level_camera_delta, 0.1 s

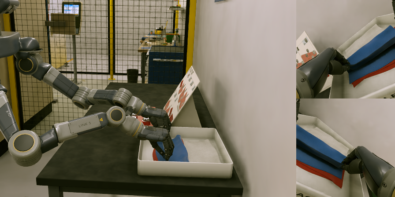R 78 500 1030, 40 92 0, 92 -40 0, 0, tips 14 40 125, 21 51 126, 4 50 125, -12 47 121, -27 49 110. L 85 502 1240, 40 92 -2, -92 40 5, 0, tips 16 -42 125, 23 -53 127, 5 -50 126, -13 -47 122, -28 -49 109. Base. Camera 554, 1 27 96, 100 -2 0

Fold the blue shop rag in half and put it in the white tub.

R498510500500500501500t502518494i499490496m500496498l500501500 L499509500500500501500t501483494i498512496m500503498r500500500l501500500 B500500500
